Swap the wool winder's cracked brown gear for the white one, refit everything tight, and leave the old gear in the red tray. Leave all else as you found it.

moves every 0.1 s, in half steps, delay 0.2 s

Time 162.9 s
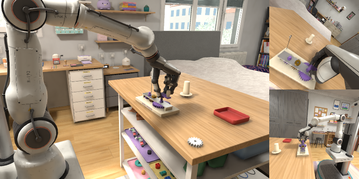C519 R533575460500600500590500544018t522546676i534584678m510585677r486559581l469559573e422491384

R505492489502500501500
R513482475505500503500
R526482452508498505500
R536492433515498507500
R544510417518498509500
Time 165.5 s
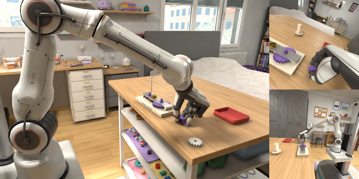C519 R550593429487596524588500548026t522541676i534589678m510587676r486560581l469559573e437494383

R498500499m499509502r500498508l500499505
R497486501
R496470507500504500500t500501500m500505502r500501505l500500502
R489458521496512500500m500499500r500500503l501500502
R477458535491520499500m500496500r500500503l501500502
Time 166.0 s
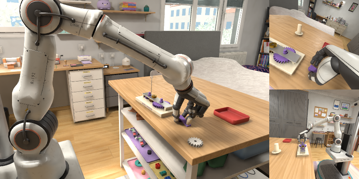C519 R550590429487596524588500547036t521539676i534593678m508598678r486557590l469556580e435493382

R471462545489524498500m500495499l501500502
R470468550491526496500l500500502
R471474548491526496500l500499502
R473474547491524499500
R474474548491524499500
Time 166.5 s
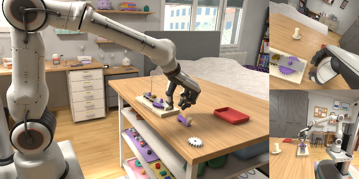C519 R544580440493598520596501528034t521539676i534593678m508594678r486557594l469556584e423491382

R472478551489528498500
R469482556491530496500
R466492561489530495500
R465502563488532497500
R465510566489532498500
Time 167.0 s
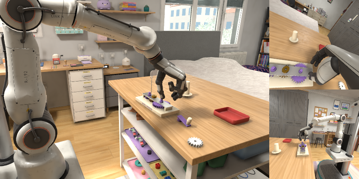C519 R535574456500599511600500500034t521539676i534593678m508594678r486557594l469555585e421491383

R464514567489532498500
R466516561489530498500
R470514554491526499500
R477512540493520500500
R485512524494512501500
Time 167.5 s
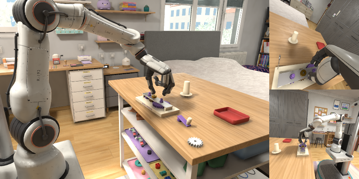C519 R526576473505600501596495471034t521539676i534593678m508594678r486557594l469555585e429493396

R491508511498506503500
R495504504
hold
hold
hold
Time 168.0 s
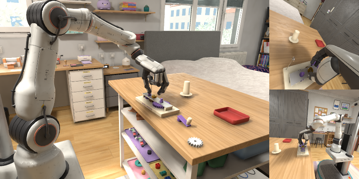C519 R524578476504600498594496466034t521539676i534593678m508594678r486557594l469555585e431495401

hold
hold
R500500496
hold
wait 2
R499502497
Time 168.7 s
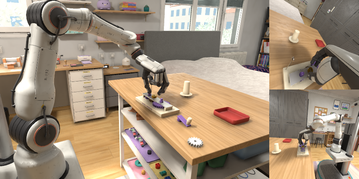C519 R524578476504600498594496466034t521539676i534593678m508594678r486557594l469555585e431495401

R499506497
R499510494501498498500
R499512494
R498510496
R498512499
R498512499
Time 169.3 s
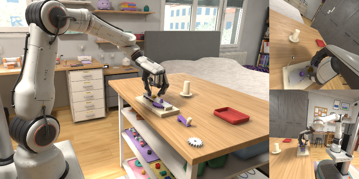C519 R524580475504600499594495467034t521539676i534593678m508594678r486557594l469555585e431495400

R499512497
R499512497
R499512497
R501512498
R499500497
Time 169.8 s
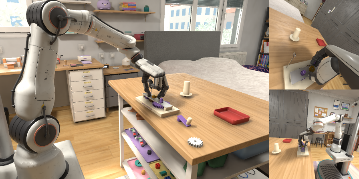C519 R524582476504600499594496467033t521539676i534593678m508594678r486557594l469555585e431495401

hold
hold
hold
hold
hold
R498502499t500504500i500495500m500495500
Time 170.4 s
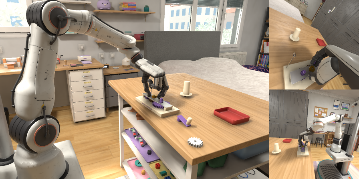C519 R524582475504600499594495467033t521539676i534593678m508594678r486557594l469555585e431495401

hold
R498502499499500502500
Rt500504500i500495500m500495500
R501502498i500495500
Rt500500501i500495500m500495500
Rt500498500i499498500m501500500
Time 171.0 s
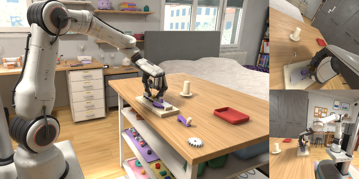C519 R524582476504600498594496467021t521543677i534585678m508586678r486557594l469555585e431495401

Rt501510497i499496498m500496498r500500498l501500499
Rt502521494i498492497m500492496r500500496l501501496
Rt503529491i498488496m499488495r500500496
R499502497t503527491r500500496l501501496
Ri498487496m499488495r500500496l501501496
Rr500500496
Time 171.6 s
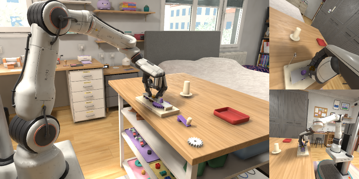C519 R524582476504600498594496467018t521546676i534584678m509585677r486557590l470556580e431495401

R500502496500498500500r499501496l500501497
R500502496500486500500r499501496l500501497
R500502496500472500500
R500502496500466500500t501526491r500501496l500501497
R500502496501464498500
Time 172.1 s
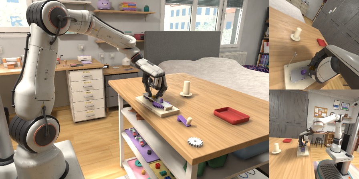C519 R524582476504600498597496477017t523546676i534584678m508584677r486558583l470558575e430494399

R502502497501464498500
R502502497500464500500t499526491i497487495m500491496r500502498l500501499
R502502497502464501500
R503502495502464501500
R503502495502464501500t497525491r499501499
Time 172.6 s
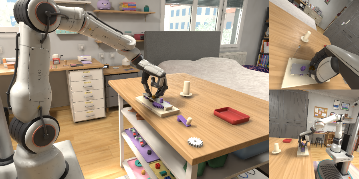C519 R523582476504600499600496506016t525546676i534584678m508583677r486560580l469559573e426492391

R502502497500464500500
R500502496501464498500
R500502496503464499500
R502502497502464501500
R502502497502464501500
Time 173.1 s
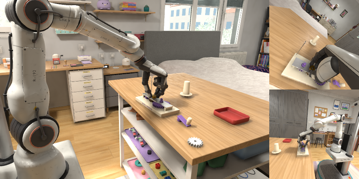C519 R524582475504600501591496542015t523547676i535584678m508583677r485561579l469560573e423492387

R502502497502466501500
R502502497502466501500
R502502497502464501500t498524492i497486495
R502502497502466501500
R501502498502480501500
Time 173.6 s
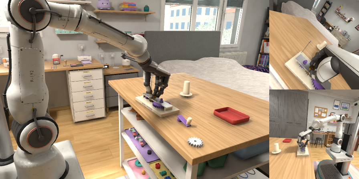C519 R524582475503600502572496569015t522547676i535585678m508583677r485561579l469560573e424492386

R501502498502492501500
hold
hold
R501500498t499518494i497490496m500494497
Rt500506498i499497499m500498499
